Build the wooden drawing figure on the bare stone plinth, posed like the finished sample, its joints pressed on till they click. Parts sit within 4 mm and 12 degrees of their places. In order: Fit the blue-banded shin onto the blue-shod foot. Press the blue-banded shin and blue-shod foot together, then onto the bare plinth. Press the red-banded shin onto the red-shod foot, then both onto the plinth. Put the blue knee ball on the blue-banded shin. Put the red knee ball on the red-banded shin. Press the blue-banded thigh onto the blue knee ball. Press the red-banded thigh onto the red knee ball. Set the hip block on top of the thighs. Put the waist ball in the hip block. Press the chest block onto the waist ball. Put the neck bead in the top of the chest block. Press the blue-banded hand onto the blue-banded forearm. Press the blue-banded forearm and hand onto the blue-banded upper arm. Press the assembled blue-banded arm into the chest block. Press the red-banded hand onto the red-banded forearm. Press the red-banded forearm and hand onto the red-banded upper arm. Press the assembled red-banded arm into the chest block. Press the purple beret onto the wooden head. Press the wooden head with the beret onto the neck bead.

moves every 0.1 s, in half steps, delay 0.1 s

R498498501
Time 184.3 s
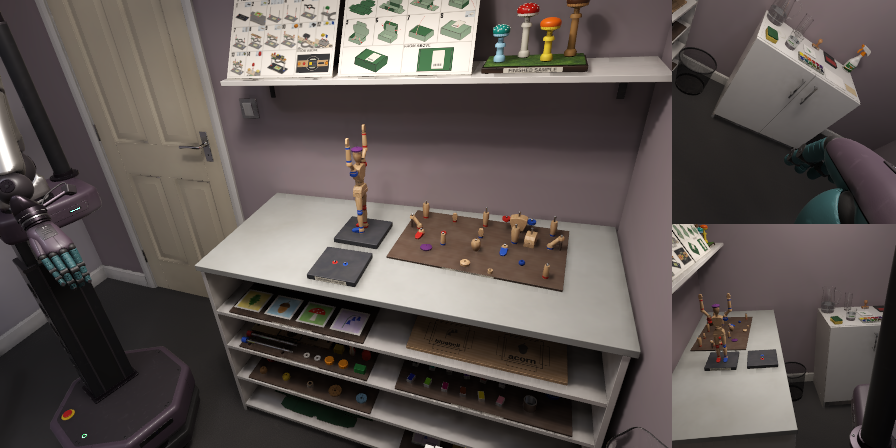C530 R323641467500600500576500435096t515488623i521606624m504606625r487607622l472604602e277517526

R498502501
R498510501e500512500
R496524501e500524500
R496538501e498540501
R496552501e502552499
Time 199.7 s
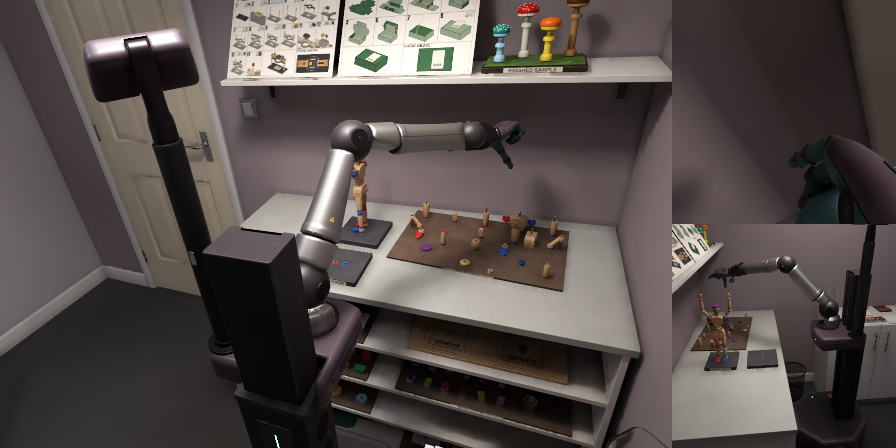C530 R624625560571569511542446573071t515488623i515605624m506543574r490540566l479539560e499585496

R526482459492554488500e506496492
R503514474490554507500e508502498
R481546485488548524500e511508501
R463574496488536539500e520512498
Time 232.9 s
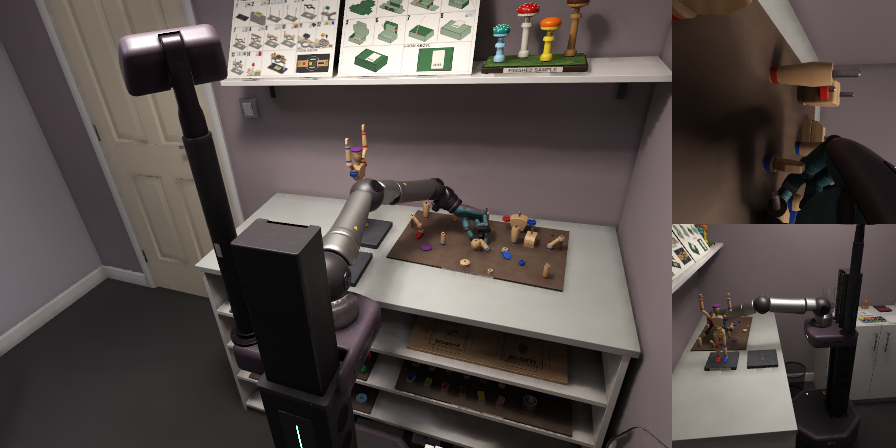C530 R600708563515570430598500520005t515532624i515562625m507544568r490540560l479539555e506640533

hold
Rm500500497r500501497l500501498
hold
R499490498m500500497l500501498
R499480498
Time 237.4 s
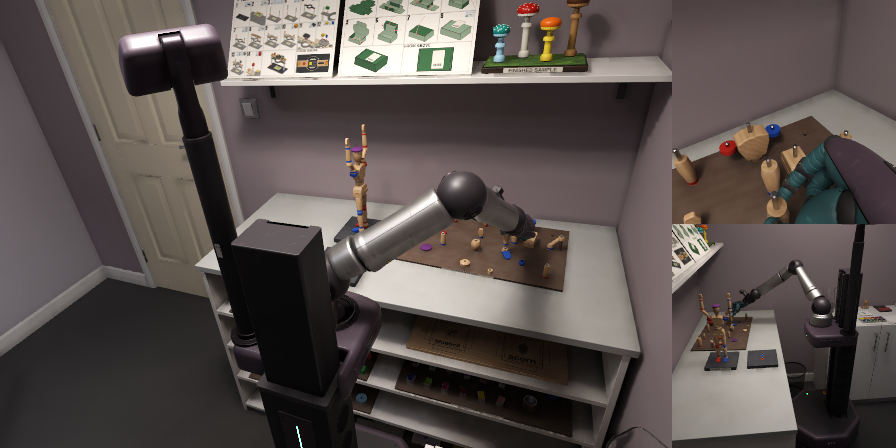C530 R616691547481577561595499531006t516532624i515562625m507545563r490543556l478541551e552604449

R498510499
R498508499
hold
hold
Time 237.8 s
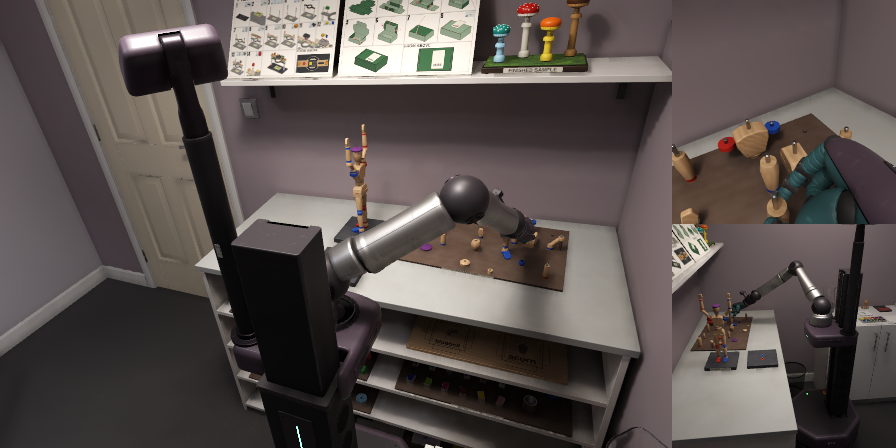C530 R616693547481576561595499531006t516532624i515562625m507545563r490543556l478541551e553606449

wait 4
R496498499
hold
hold
hold
R496500501
R496502501498500501500t501512496i502489496
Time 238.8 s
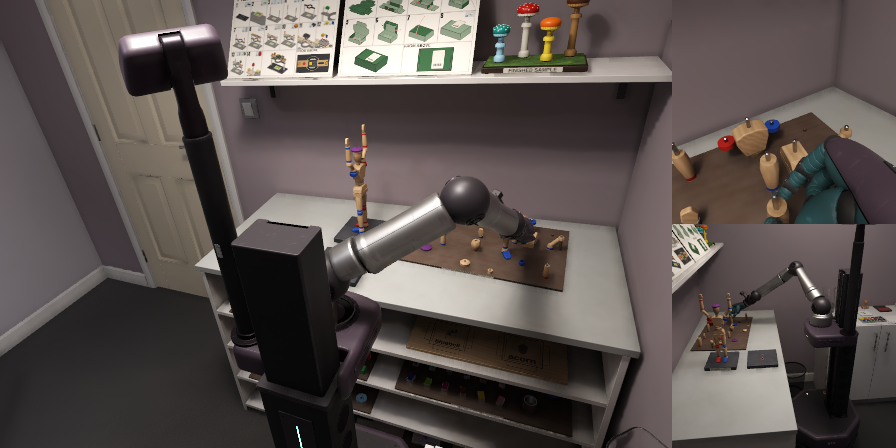C530 R616693547481576561595499531006t516532624i515562625m507545563r490543556l478541551e553606448

Rt500504499i501496499
Rt500499500i500501500
Rt500497500i500503500
Rt500495500i499505500
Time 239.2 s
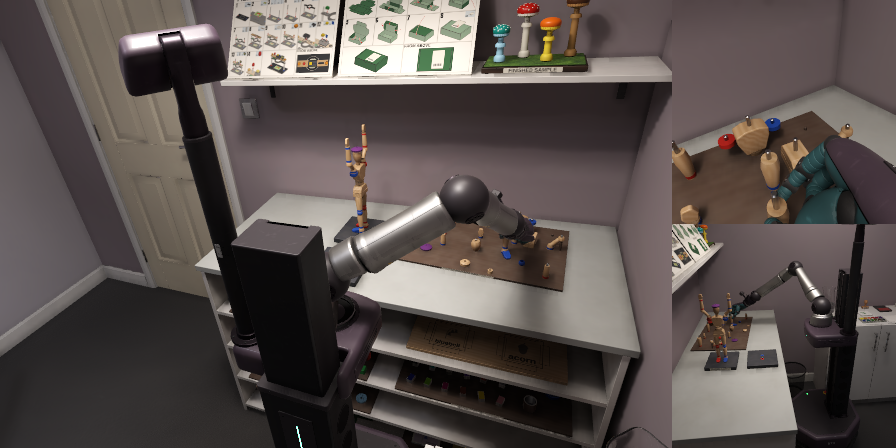C530 R615693547481577561595499531009t516530624i515564625m507545563r490543556l478541551e553605449

Rt500494500i500506500m500498503r500498504l500499502
Ri500504500m500498507r500499503l501498506
Rm500498508r500498507
Rm499500506r500500504l500499502
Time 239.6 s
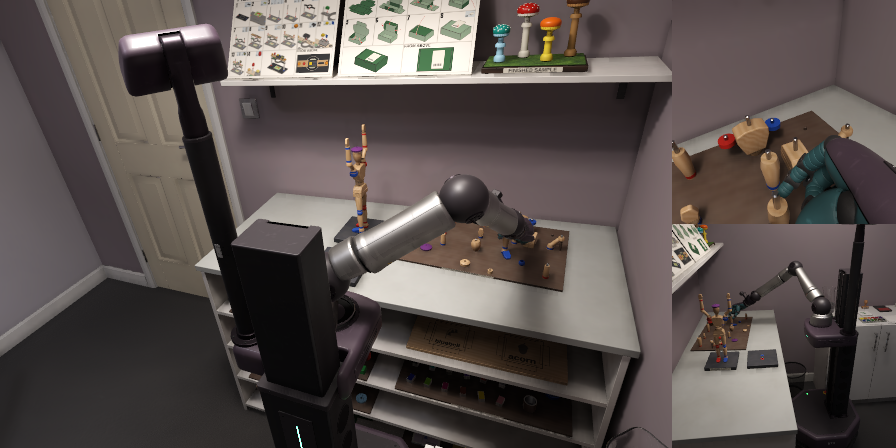C530 R615693547480577561595499531016t515525624i515569625m507543568r490542559l479540555e553605449

Rm499501505r500500504l500500502
Rm500500502r500500502l500500502
Rm500500502r500500502
hold
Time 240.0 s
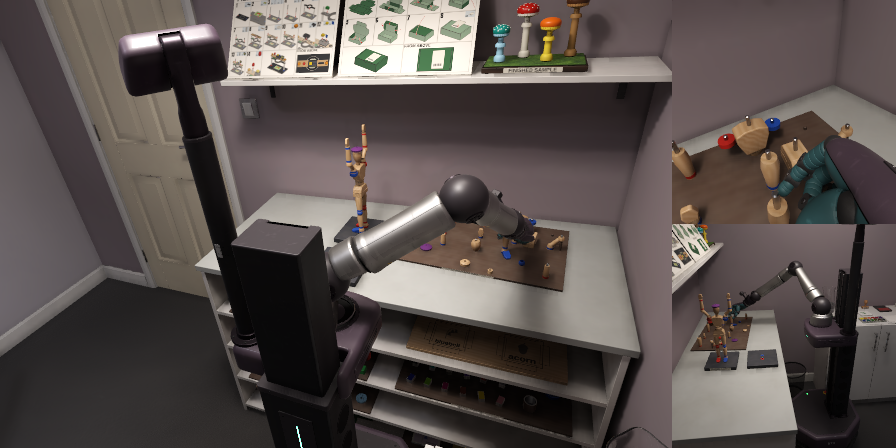C530 R615693547481577561595499531016t515525624i515569625m506543574r490541565l478539559e553605449

Rm500501501r500499501l501500501
Rr500499501
R498498499499500498500
R498492499495500497500r500500501
R498486499486500496500
R498480499475500493500
R496478501464500490500
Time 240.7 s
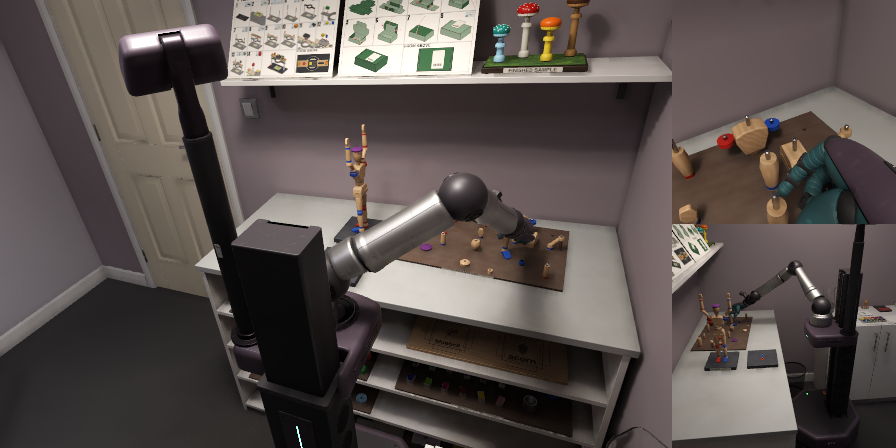C530 R615693547481579558595499531017t515525624i515569625m506544574r490540566l479539559e550601454

R497478503457500488500
R497478505454500484500t500499500i500501500
R498480507454500484500
R498482507451500483500
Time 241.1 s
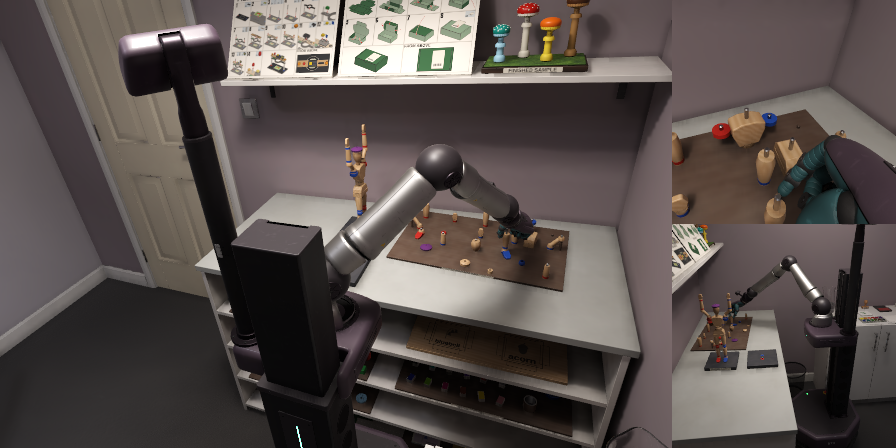C530 R615691547487591540595500532017t515524624i515570625m506544574r490540566l479539559e539592475

R496484507452502485500
R498484509451502483500
R496488507451502483500
R498490509451500483500
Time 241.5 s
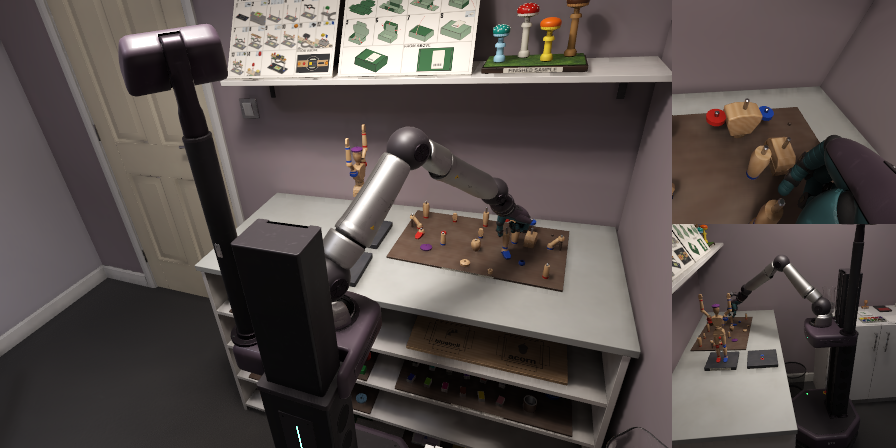C530 R615690547495598517595500531018t515524624i516570625m506544574r490540566l479539559e526591495

R496492507452500485500
R496494509452500485500
R496494509452500485500
R496496509450500486500
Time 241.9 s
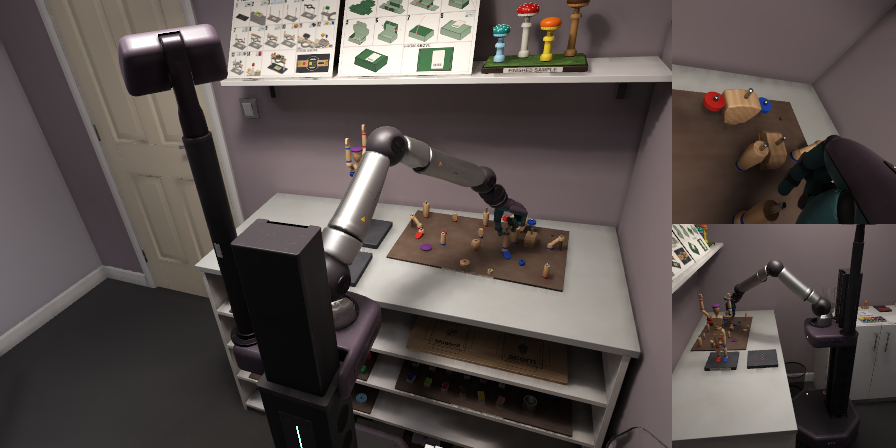C530 R615689548504599489595500531018t515524624i516570625m506544574r490540566l479539559e516597509

R496498509449500484500
R496500509451500483500
R496502509452500485500
R496504507454500484500
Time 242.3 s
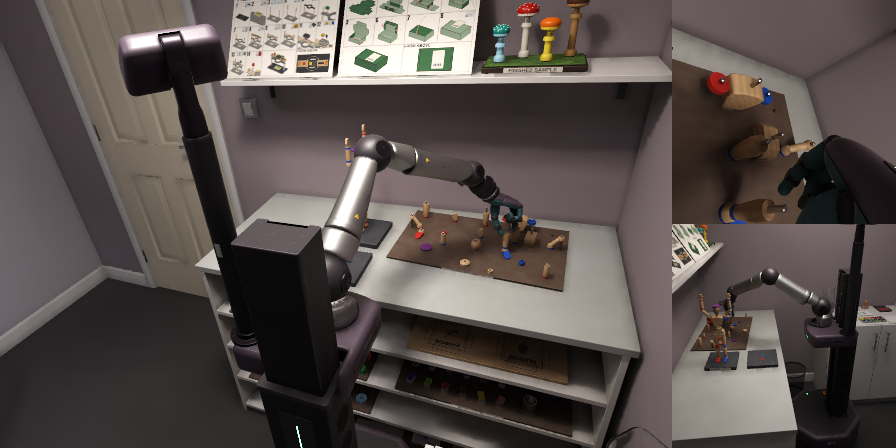C530 R615689548511594467595500532018t515524624i516570625m506544574r490540566l479539559e509606520

R497508505459502487500
R497512505466500489500
hold
hold
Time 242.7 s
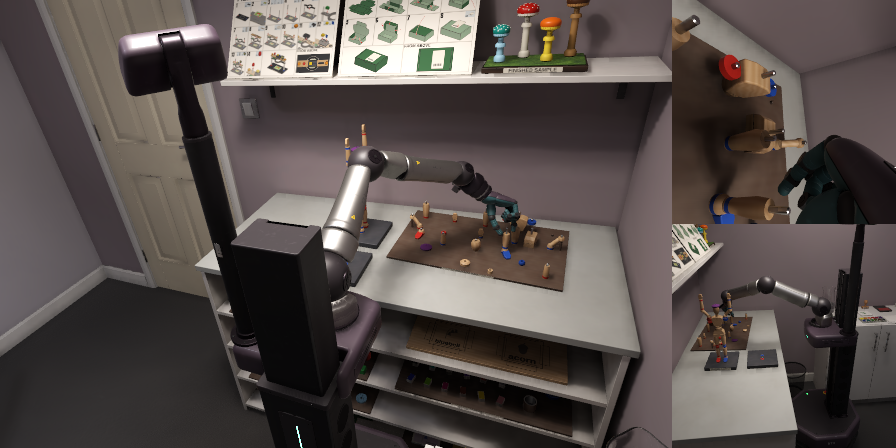C530 R615690549517584448595500531018t515524624i516570625m506544574r490540566l479539559e506615526

R499500498495500497500
R499500498
hold
hold
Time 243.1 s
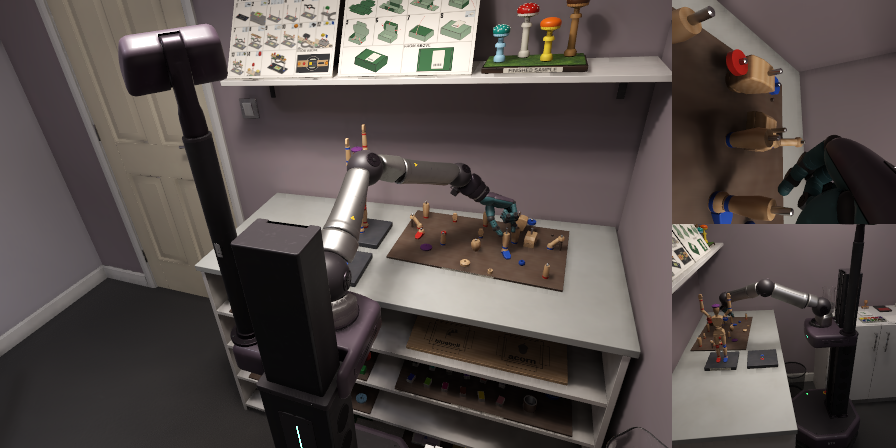C530 R615690549518582445595500531018t515524624i516570625m506544574r490540566l479539559e506617527

R499512498501498502500
R499522498501496502500t500504500i500496500
R499522496
R499514498t500504500i500496500
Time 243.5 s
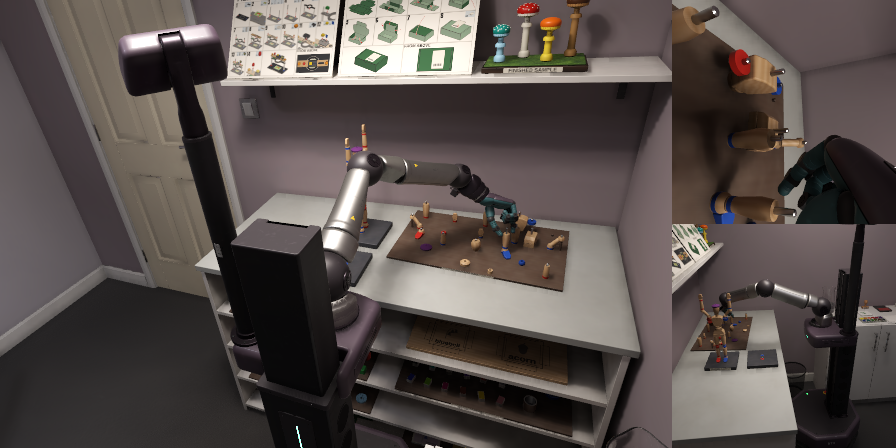C530 R615693549518582446595500533014t515526624i516568625m506544574r490540566l479539559e506617527

R499506498500498500500t500503500i500496500
Rt500503500i500496500
Rt500503500i500496500
Rt500503500i500495500
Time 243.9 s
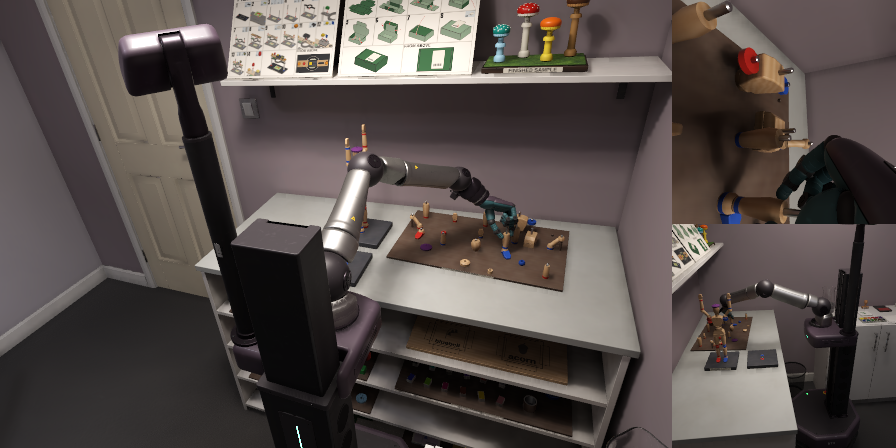C530 R615693549519582446594500533009t516529624i516564625m506544574r490540566l479539559e506618527

R499498498t499503500i500495500
Rt500504499i500495498r500500499
Rt501511497i502489496m500500497r500500497l500500498
Rt502517494i503485494
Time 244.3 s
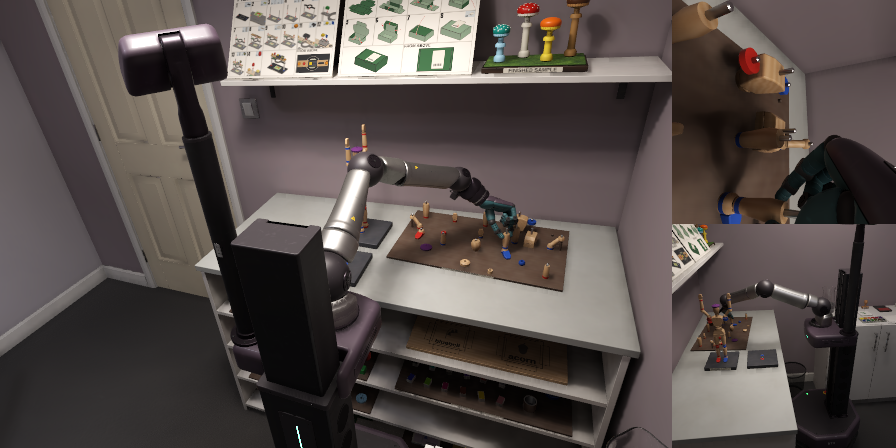C530 R615693549519582446594500533007t515530624i515561625m506544574r490540565l479539559e506618527

Rm500500497r500500497l501500497
Rt501517495i502484495m500500497r500500497
Rt501516495m500500497r500500497l501500498
Ri502484494m500500497r500500497l500500498
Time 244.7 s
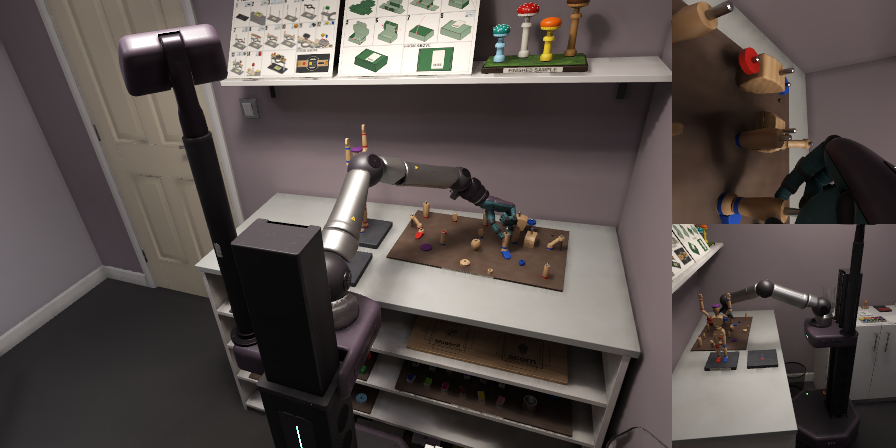C530 R615693549519582446594500533005t515532624i515561625m507544569r490540561l479539556e506618527

hold
Rm500500497r500500497l500500498
hold
Rm500500497r500501498l500501498
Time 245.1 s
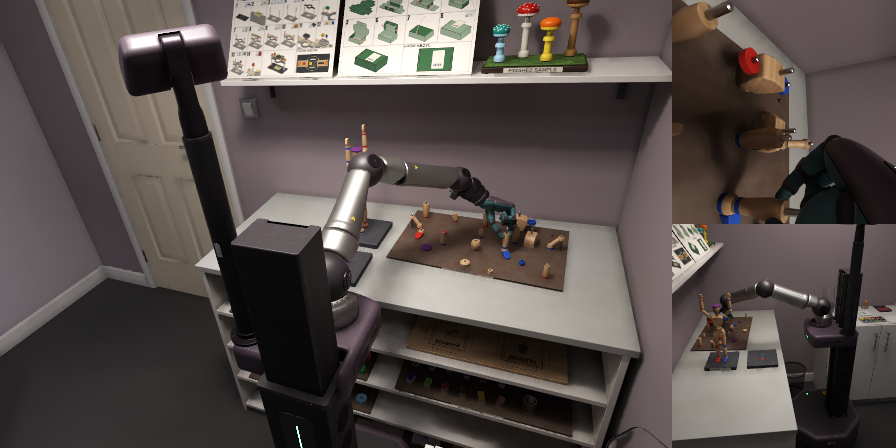C530 R615693549519582446594500533005t515532624i515561625m507544567r491540559l479539554e506618527

hold
R501500498m500501497r499501499l500501499
hold
Rr499501499l500501499
hold
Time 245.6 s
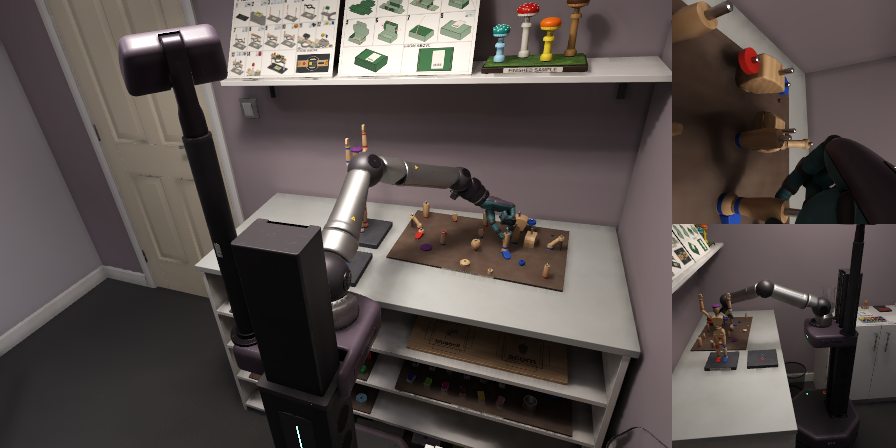C530 R615693549519582446594500533006t515532624i515561625m507545563r490541557l478541552e507618527

R499498498
Rr500502499
hold
Rt503526490i505474489m500500501r500501500
R498498499501500498500t505537482i508464480
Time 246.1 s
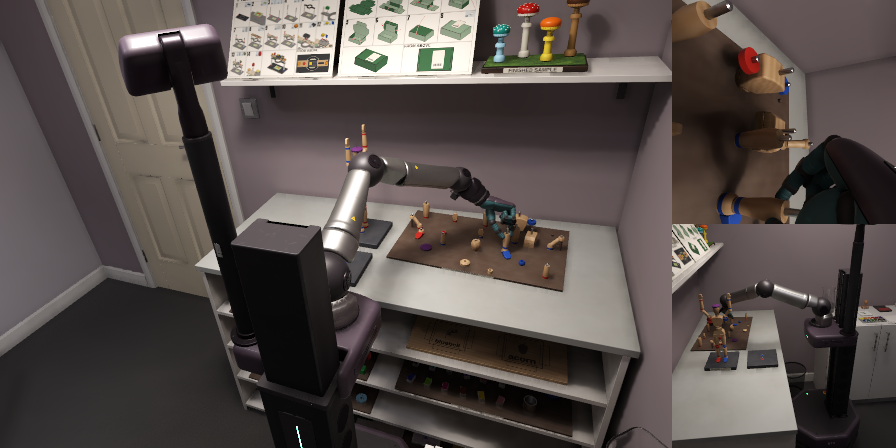C530 R615693549519582446594500533006t515532624i515561625m507545563r490543556l478541551e507618527

R497500497501500496500t505538481i508463479
R497502497i508462479
R497508497m500500499
R498512499
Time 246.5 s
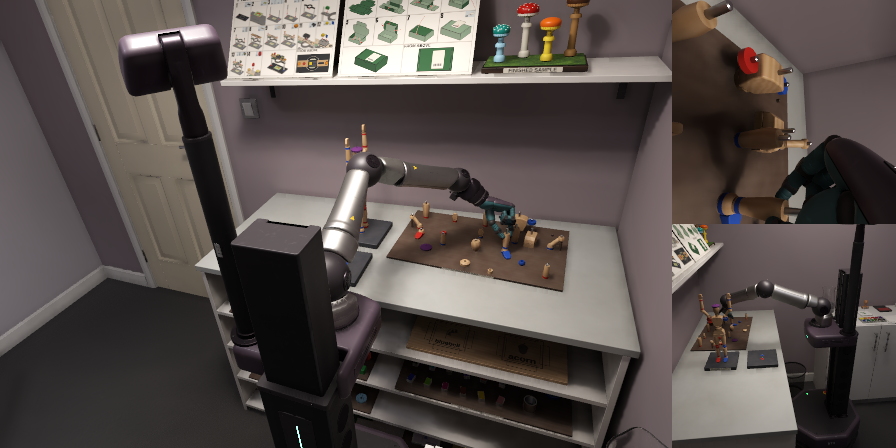C530 R615694549520582446594499533004t515533624i515561625m507545563r490543556l478541551e505618528

R497518497
R497524497
R497526497
R496528495
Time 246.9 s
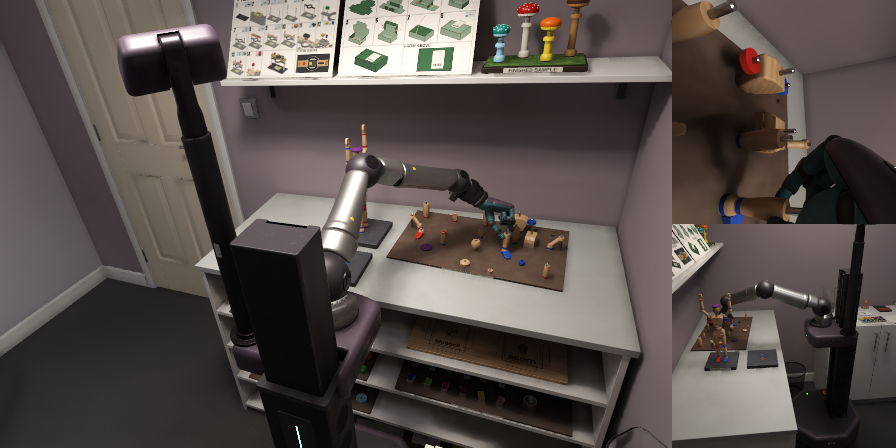C530 R615694549521582446594498534004t513534623i515562625m507545562r490543556l478541551e505619528

R498528494
hold
hold
hold
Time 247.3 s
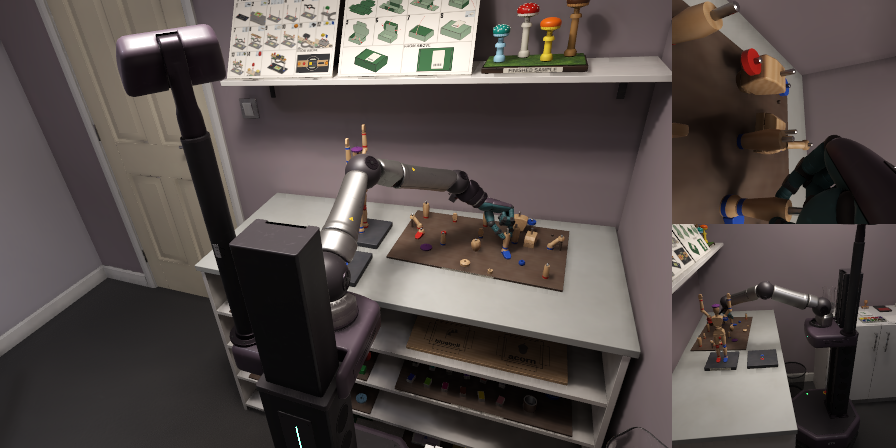C530 R615695549522581446594497534004t512534623i515562625m507545562r490543556l478541551e505620528

R498516492
R500508494
R500500494
R500494494
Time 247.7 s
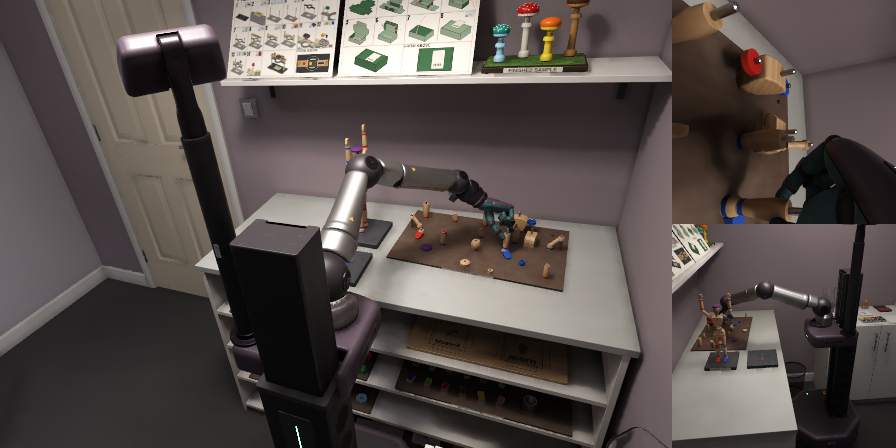C530 R615694549521581446594498534004t512534623i515562625m507545562r490543556l478541551e505619528

hold
hold
hold
hold
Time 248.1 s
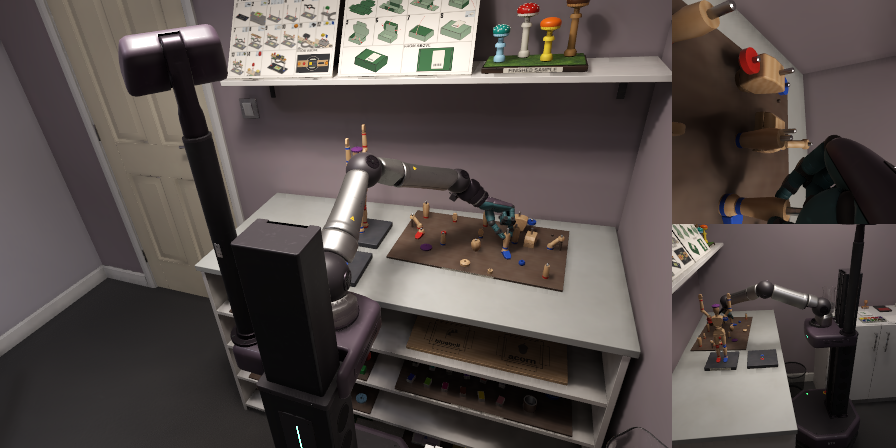C530 R615694549521582446594498533004t513534623i516562625m507545562r490543556l478541551e505618528

R499498498
hold
R499496498t505534483i507464480r500500499
R499488498t504528488i506469485
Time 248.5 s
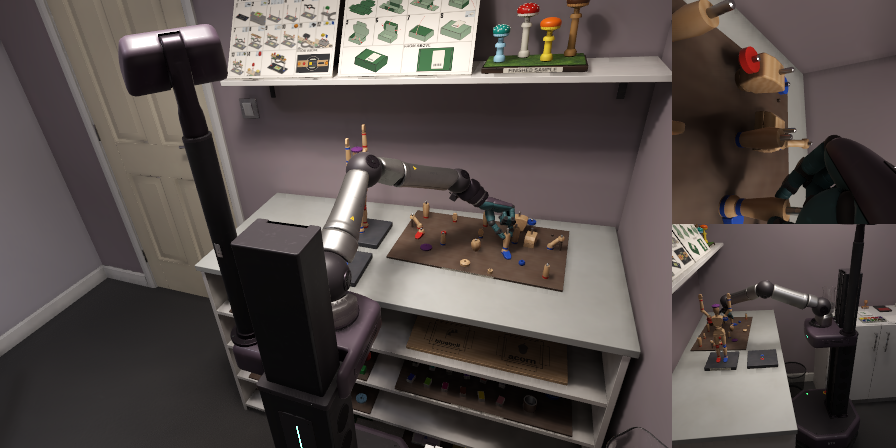C530 R615694549520582446594499533004t513534623i516562625m507545562r490543556l478541551e505618528

R497476497t504525490i505472488
R477468494t503522492i504475490
R450462487502498499500t503520493i504477491
R414462484t503519494i503479492
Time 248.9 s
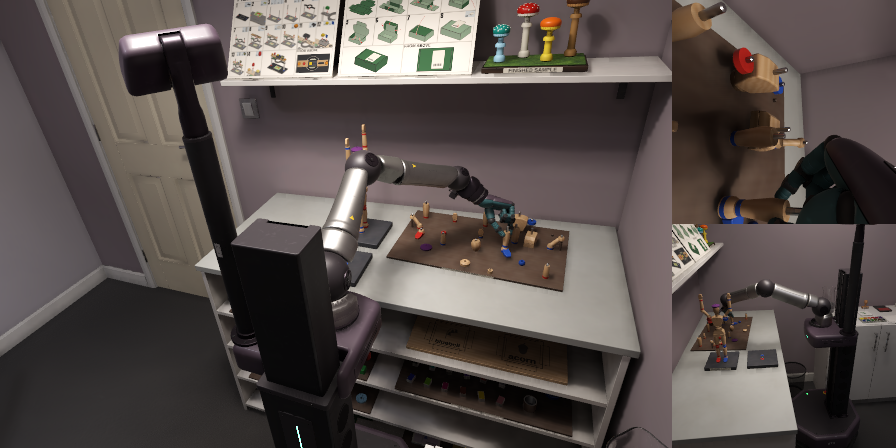C530 R613690548520582446594498534005t512533624i517561626m507545562r490543556l478541551e503615527

R385466477502498501500t504518494i502480493
R362472476i503482493
R351478477502500501500t503518494
R346482480502502501500t503517494i503482493
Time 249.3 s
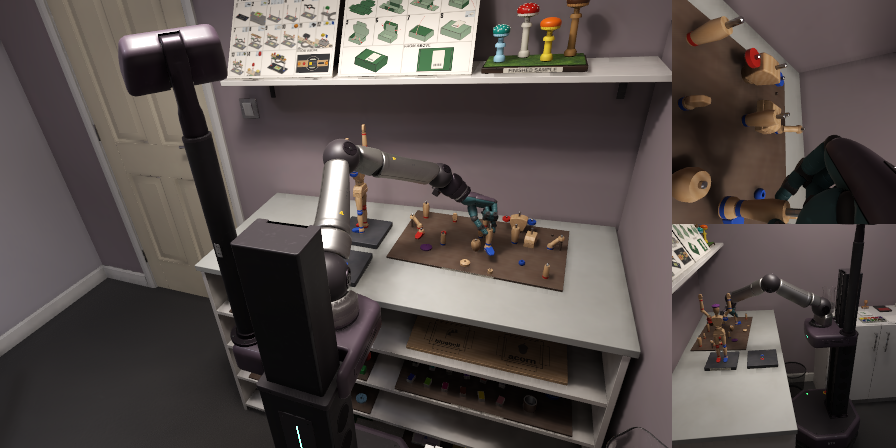C530 R594686545521583448594498535006t512532624i515561625m507545562r490543556l478541551e486604526

R344486485502504501500i503483494
R344490487501506502500
R343492492501506502500
R344494494501508502500
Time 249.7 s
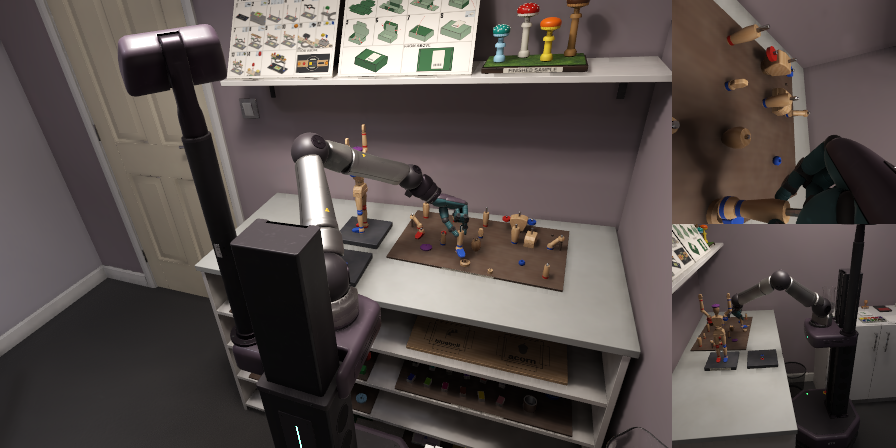C530 R571684543520583448594498533006t512532624i516561625m507545562r490543556l478541551e466598521

R345496497501510502500
R344498502500512500500
R345500504500512500500
R346500508498514501500
